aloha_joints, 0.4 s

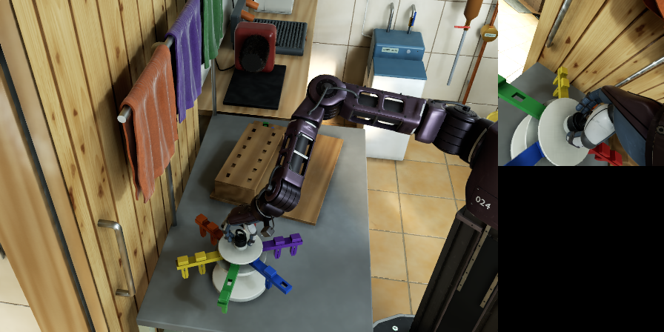R joints 108 59 -134 94 58 -69 109, 514 -410 158, -1 0 -100, 47 -88 0, 38, tips 12 14 104, 20 64 105, 6 64 105, -8 34 54, -18 33 48. Torso joints 752. Base. Camera 1052 212 1093, -51 -57 -65, -75 66 2
[1.880, 1.037, -2.331, 1.645, 1.008, -1.199, 1.898, 0.47, 0.012, 0.014, 0.104, 0.020, 0.064, 0.105, 0.006, 0.064, 0.105, -0.008, 0.034, 0.054, -0.018, 0.033, 0.048, 0.752, 0.000, 0.000, 0.000]

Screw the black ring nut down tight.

[1.774, 1.289, -2.142, 1.661, 1.042, -0.727, 0.949, 0.46, 0.013, 0.014, 0.104, 0.020, 0.065, 0.105, 0.006, 0.064, 0.105, -0.008, 0.034, 0.055, -0.018, 0.033, 0.049, 0.756, 0.000, 0.000, 0.000]
